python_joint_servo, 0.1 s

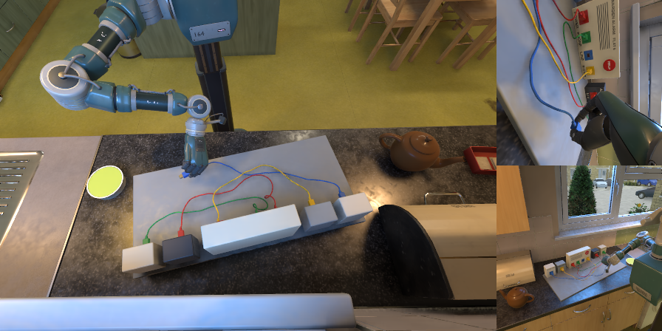R joints 85 39 -114 122 25 -93 66, 498 -155 76, 15 -61 -78, 97 25 -1, 5, tips 15 31 124, 16 58 125, 7 44 65, -10 41 58, -21 40 52. Torso joints 802. Base. Camera 875 -23 769, -45 8 -89, 23 97 -3
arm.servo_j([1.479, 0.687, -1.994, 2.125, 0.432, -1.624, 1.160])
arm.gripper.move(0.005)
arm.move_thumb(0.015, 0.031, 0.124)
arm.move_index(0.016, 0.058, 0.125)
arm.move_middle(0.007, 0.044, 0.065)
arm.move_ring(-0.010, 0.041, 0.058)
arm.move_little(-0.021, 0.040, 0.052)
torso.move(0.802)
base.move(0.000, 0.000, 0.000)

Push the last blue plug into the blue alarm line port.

arm.servo_j([1.534, 0.693, -2.007, 2.115, 0.401, -1.438, 1.017])
arm.gripper.move(0.000)
arm.move_thumb(0.016, 0.045, 0.120)
arm.move_index(0.018, 0.045, 0.121)
arm.move_middle(0.007, 0.044, 0.064)
arm.move_ring(-0.011, 0.041, 0.057)
arm.move_little(-0.021, 0.041, 0.052)
